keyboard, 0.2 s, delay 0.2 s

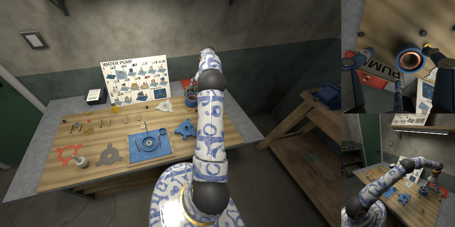R 192 585 687, 1 100 1, -97 1 -23, 114, tips 0 -65 147, 56 33 147, -56 33 147. Base. Camera 704, 0 77 64, 100 0 0

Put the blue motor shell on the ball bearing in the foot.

> a7 f5 s1
